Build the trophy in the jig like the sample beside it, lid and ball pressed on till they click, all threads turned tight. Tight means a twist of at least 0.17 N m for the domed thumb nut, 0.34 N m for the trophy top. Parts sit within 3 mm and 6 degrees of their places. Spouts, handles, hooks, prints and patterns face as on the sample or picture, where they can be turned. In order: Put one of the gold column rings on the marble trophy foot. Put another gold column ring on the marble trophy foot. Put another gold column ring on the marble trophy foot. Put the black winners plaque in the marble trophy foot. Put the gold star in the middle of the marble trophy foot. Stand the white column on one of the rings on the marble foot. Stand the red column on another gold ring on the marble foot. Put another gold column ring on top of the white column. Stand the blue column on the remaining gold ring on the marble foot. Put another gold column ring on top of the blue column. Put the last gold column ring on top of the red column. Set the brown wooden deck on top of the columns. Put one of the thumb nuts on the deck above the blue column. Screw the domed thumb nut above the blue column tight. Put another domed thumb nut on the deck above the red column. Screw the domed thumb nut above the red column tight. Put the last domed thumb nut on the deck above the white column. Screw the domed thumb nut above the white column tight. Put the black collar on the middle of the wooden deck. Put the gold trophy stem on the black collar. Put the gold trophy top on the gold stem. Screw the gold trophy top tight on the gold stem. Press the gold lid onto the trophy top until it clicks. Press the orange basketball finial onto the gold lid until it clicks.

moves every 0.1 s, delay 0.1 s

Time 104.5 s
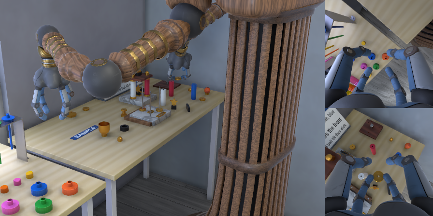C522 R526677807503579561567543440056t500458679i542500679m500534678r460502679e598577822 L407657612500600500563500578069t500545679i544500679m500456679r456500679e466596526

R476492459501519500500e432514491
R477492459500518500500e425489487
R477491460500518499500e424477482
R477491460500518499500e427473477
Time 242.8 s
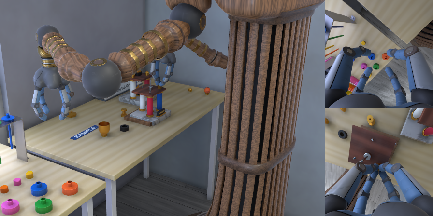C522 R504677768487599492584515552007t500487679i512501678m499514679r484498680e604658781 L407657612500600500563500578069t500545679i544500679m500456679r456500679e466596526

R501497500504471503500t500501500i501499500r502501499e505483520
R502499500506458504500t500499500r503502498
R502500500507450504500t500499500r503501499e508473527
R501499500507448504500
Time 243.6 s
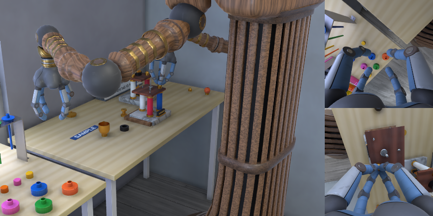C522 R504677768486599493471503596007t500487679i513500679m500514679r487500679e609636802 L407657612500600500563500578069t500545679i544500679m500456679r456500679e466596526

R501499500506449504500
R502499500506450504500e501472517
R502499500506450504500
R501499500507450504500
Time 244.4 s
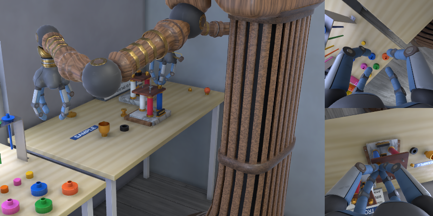C522 R504677768486599492405485474007t500487679i513500679m500514679r487500679e609612815 L407657612500600500563500578069t500545679i544500679m500456679r456500679e466596526

R501499500507450504500e494473510
R501499500506451504500
R501499500506452504500
R502500500507453504500e494476506
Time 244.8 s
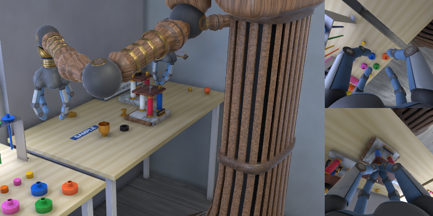C522 R504676768486599492450486415007t500487679i513500679m500514679r487500679e607601818 L407657612500600500563500578069t500545679i544500679m500456679r456500679e466596526

R502500500507452504500
R502499500506452503500
R501499500506452503500
R501500501507452504500
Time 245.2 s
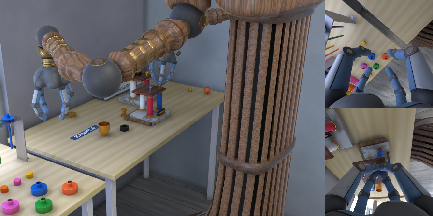C522 R504676768487599492511494401007t500487679i513500679m500514679r487500679e605593820 L407657612500600500563500578069t500545679i544500679m500456679r456500679e466596526

R501499501507452505500e494479503
R502499500506452504500
R502499500506452504500
R501499500506453504500
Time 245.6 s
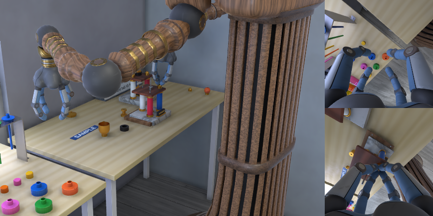C522 R504676767487599492580506441007t500487679i513500679m500514679r487500679e602582822 L407657612500600500563500578069t500545679i544500679m500456679r456500679e466596526

R502500500507453504500e491479501
R502500500507453504500
R501499500506457503500
R501500500504466502500
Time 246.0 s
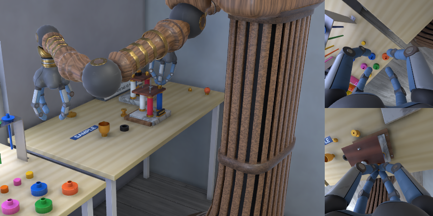C522 R504677768486599493599514509007t500487679i513500679m500514679r487500679e599574822 L407657612500600500563500578069t500545679i544500679m500456679r456500679e466596526

R502505501502481502500
R502508501500497501500
R502506500498516499500
R501505501496532497500t500501500m500499500
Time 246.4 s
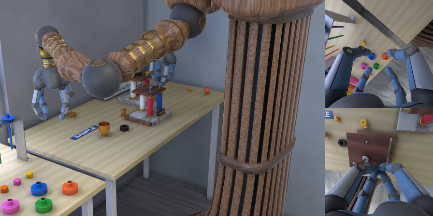C522 R504678767486599492595515528007t500486679i513500679m500513679r487500679e599574822 L407657612500600500563500578069t500545679i544500679m500456679r456500679e466595526

R501504501494542497500
R501504501494547497500e506521499
R501504501494549496500t500501500i499501501e505521499
R501504501493549496500e503523497
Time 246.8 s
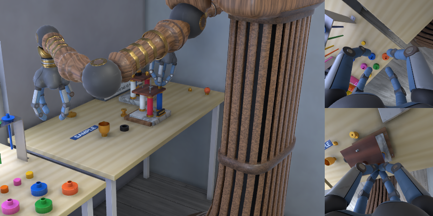C522 R504678767486599492594511466007t500487679i513500678m500514679r487500679e602582822 L407657612500600500563500578069t500545679i544500679m500456679r456500679e466596526

R501504501493549496500m500498499e505524497
R501504500493550496500e504525496
R501504500494550496500m500497498
R501504500494549496500
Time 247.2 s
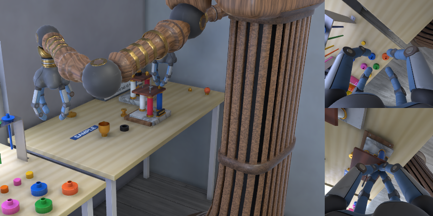C522 R504678767486599492555501416007t500488679i512500679m500514680r486501679e604589821 L407657612500600500563500578069t500545679i544500679m500456679r456500679e466596526

R501504500493549496500m500496498r502498500
R501504501493550496500i501499500r502497499
R501504501493551496500m500496498e504526493
R501504501493552496500t500499500m500495497e504526492
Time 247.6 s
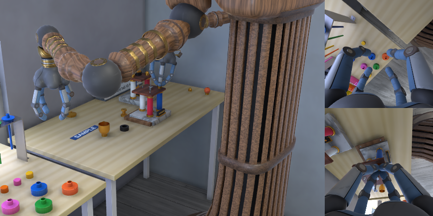C522 R504678767487599492485490402006t500488679i513501679m500514680r487502679e607600819 L407657612500600500563500578069t500545679i544500679m500456679r456500679e466596526

R501504500493552496500r501496499e504528491
R501504501493551496500t500498501m499495498
R501504501493551496500i498499499r501496500
R502504501493552496500m498496498
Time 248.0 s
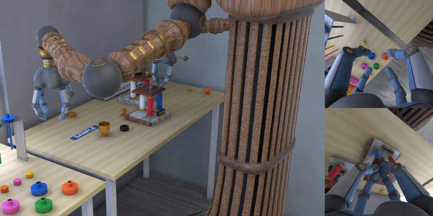C522 R504678767486599492416484449006t500488678i515500680m501513679r487501678e609614814 L407657612500600500563500578069t500545679i544500679m500456679r456500679e466596526

R502504500493552496500e501529487
R502504500493551495500i497500498r500496500
R502504500493551495500i496501498m498498499
R501504500493552496500m499500500
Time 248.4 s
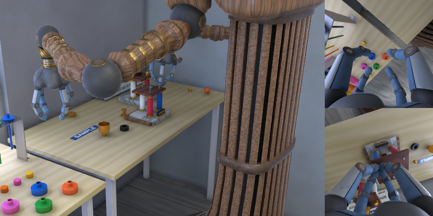C522 R504678768486599493403488523005t500487679i514499679m501512678r488501678e610627808 L407657612500600500563500578069t500545679i544500679m500456679r456500679e466596526

R501504500493553496500i496501498r500496501e499532480
R501504500492553496500m499501500e498531479
R501504500492554496500i496502498m499501501r499496502e497532477
R501504499492554496500t500501500e496533474
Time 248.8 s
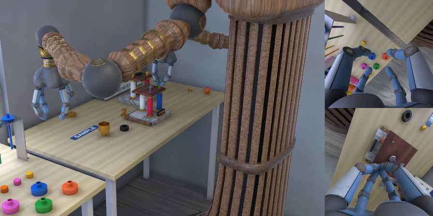C522 R504678768486599492448499585007t500486680i514499679m501513678r489500678e609640799 L407657612500600500563500578069t500545679i544500679m500456679r456500679e466596526

R501504499493554496500t500502499i496502498e494533472
R500505499493554496500r497497502e493532471
R500505499493555496500t500503499i496502499e492532469
R500505500493556496500t500503499e490531467
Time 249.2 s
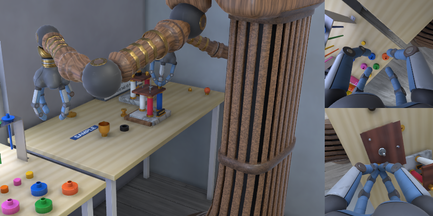C522 R504678768487599492525511596008t500486680i512500678m500514679r489499679e606653787 L407657612500600500563500578069t500545679i544500679m500456679r456500679e466596526

R500505500493551497500r497498501e494520479
R500505500494543497500t500503498r497498501e501502499
R501505500496529498500t500503498i498501499e503494507
R501504500499513499500t500503498e502496504
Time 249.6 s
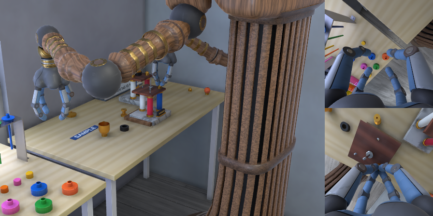C522 R504678768486599492577516561008t500487680i511501678m499514680r487500679e605657784 L407657612500600500563500578069t500545679i544500679m500456679r456500679e466596526

R501504500500504500500i499501500e501500500
Ri500501500
hold
R501501500i501500500r499498501e500497502
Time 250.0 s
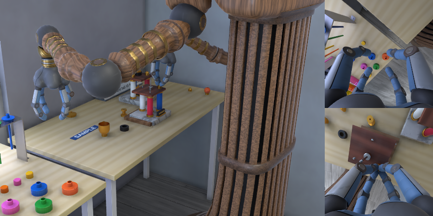C522 R504678768486599493584516552007t500487679i511501678m499514680r487500679e606655785 L407657612500600500563500578069t500545679i544500679m500456679r456500679e466596526

R501496500e499492508
R501495500501492501500t500503498e502482519
R502496500503480502500t500501500i501499501r501500500e504476524
R502498501504468502500t500500501r502501499e505476522
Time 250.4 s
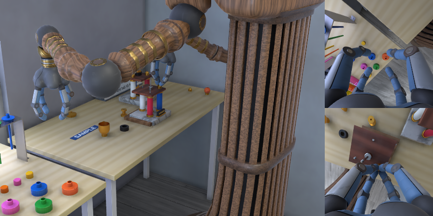C522 R503677768486599493579515560006t500488678i512501678m499514680r485498680e607649792 L407657612500600500563500578069t500545679i544500679m500456679r456500679e466596526

R502499500505457503500
R502500500506451504500e505471523
R501499500507448504500t500500499r501501499
R501499501507448504500
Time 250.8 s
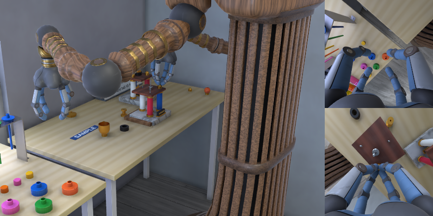C522 R504677768487599493525510596007t500487680i513500679m500514679r486499680e609637802 L407657612500600500563500578069t500545679i544500679m500456679r456500679e466596526

R501499500506449504500e503471519
R502500500506449504500
R502499501506449504500e501472516
R502499501506450504500
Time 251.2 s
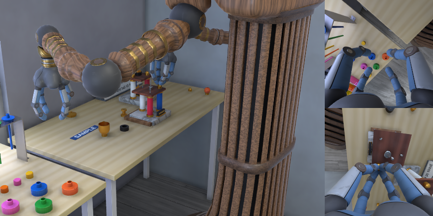C522 R504677767487599493449499586007t500487679i513500679m500514679r487500679e609624809 L407657612500600500563500578069t500545679i544500679m500456679r456500679e466596526

R501499500507450504500e498472514
R501500500507450504500
R501500500506450504500e497472512
R501500500506450504500
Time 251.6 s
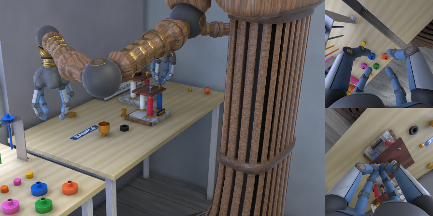C522 R504677768487599493404489526007t500487679i513500679m500514679r487500679e609612815 L407657612500600500563500578069t500545679i544500679m500456679r456500679e466596526

R502499500507450504500
R502499500506451504500
R501499500506452504500e495474508
R501499500507452504500
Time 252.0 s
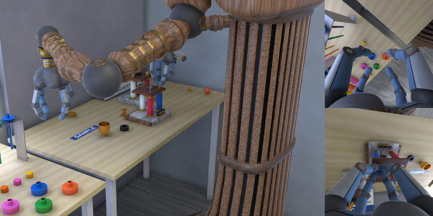C522 R504677768486599492413484453007t500487679i513500679m500514679r487500679e607601818 L407657612500600500563500578069t500545679i544500679m500456679r456500679e466596526

R501499500507452504500
R502500500506452503500
R502499501506452503500
R502499500506453504500e494477504
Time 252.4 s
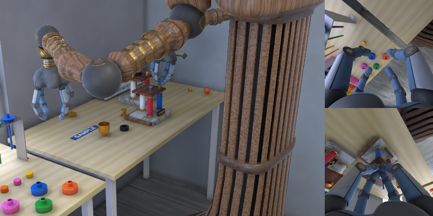C522 R504677767487599492468488406007t500487679i513500679m500514679r487500679e605592821 L407657612500600500563500578069t500545679i544500679m500456679r456500679e466596526

R501500500507453504500
R501500500507452504500
R501499500506452504500
R502499501506452504500e495480502
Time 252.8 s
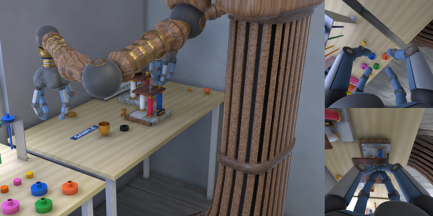C522 R504677767487599493539498408007t500487679i513500679m500514679r487500679e602583822 L407657612500600500563500578069t500545679i544500679m500456679r456500679e466596526

R502499501507452504500
R502499500507452504500
R501500500506452504500
R501500500506452504500e491482500
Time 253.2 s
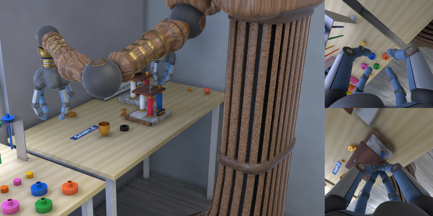C522 R504676768486599493590509458007t500487679i513500679m500514679r487500679e599574822 L407657612500600500563500578069t500545679i544500679m500456679r456500679e466596526

R501499500506454504500
R502499500506458503500
R502501500505467502500
R501505500502482502500
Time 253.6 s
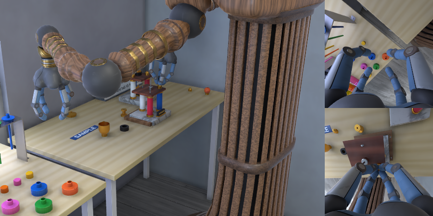C522 R504677768487599493596515523007t500487679i513500679m500514679r487500679e596568822 L407657612500600500563500578069t500545679i544500679m500456679r456500679e466596526

R501508501500499501500
R502506501497518499500
R502504501495533497500e502514500
R501504500494542496500t500501500e502517500
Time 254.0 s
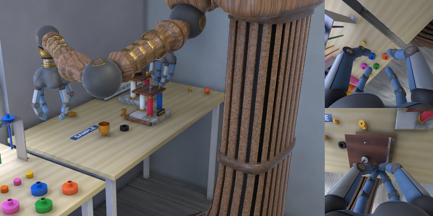C522 R504678768486599492598515515007t500486679i513499679m500513679r487500679e598571822 L407657612500600500563500578069t500545679i544500679m500456679r456500679e466596526

R501504500494547496500r501500500e505521500
R501503500494549497500i500501500e508522500
R501504501493550497500t500501500i500501499m500499499
R501504501493550496500
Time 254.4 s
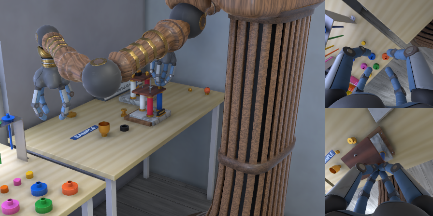C522 R504678767486599492585508448007t500487679i513500679m500514679r486501679e601579822 L407657612500600500563500578069t500545679i544500679m500456679r456500679e466596526

R501503500493549496500i500501500m500498499e505523498
R501503500493549496500r502498500
R502503500493549496500m500497499
R502504500494549496500t500499500i499500500r502497499
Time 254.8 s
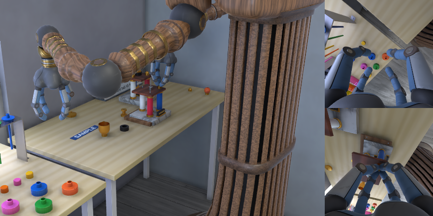C522 R504678767486599492529496404007t500488679i513500679m500515680r487502679e604589821 L407657612500600500563500578069t500545679i544500679m500456679r456500679e466596526

R501504501494550496500m499496498e503523496
R501503501493550496500e503523495
R501503501493550496500t500498501m499495498r502496499
R501503501493551496500i498500499m499495498
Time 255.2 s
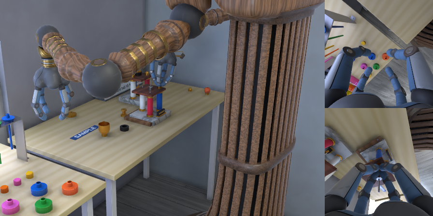C522 R504678767486599492457487411006t500488678i514501679m501514679r487501679e606599819 L407657612500600500563500578069t500545679i544500679m500456679r456500679e466596526

R502503501493551496500e504527492
R502504501493551496500i497500499r502496499
R502504501493552496500t500498501
R502503501493552496500i496500498m498496497e503528489
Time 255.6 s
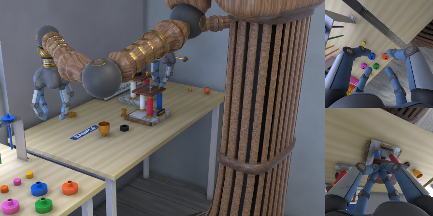C522 R504678767486599492411484457006t500487678i515500680m501513679r488501679e608607816 L407657612500600500563500578069t500545679i544500679m500456679r456500679e466596526

R502503500493551496500
R501504500493551496500i495500498
R502503500492552496500t500500501i495501498m498497499e500529486
R502503501493552496500
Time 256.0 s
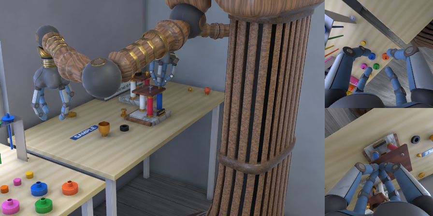C522 R504678768486599492409490541006t500486679i514499680m500512678r487499679e610622810 L407657612500600500563500578069t500545679i544500679m500456679r456500679e466596526

R502503501493552496500i495502497
R501503500493552496500t500501500i494502497m497498499r501499500e498531481
R501503500492553495500
R501504500492554495500t500502499i495502497m497499500r501500499e496531478
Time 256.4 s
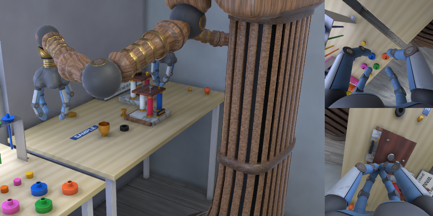C522 R504678768486599492464502593006t500485680i513499679m500511678r487498679e610635802 L407657612500600500563500578069t500545679i544500679m500456679r456500679e466596526

R502504500493554496500r502501499e496531476
R501503500493554496500t500503498e495532474
R501503500493554496500t500504498i496503498m498500501r502502499
R501504500493551496500t500504498i499502500r502502499e494522480
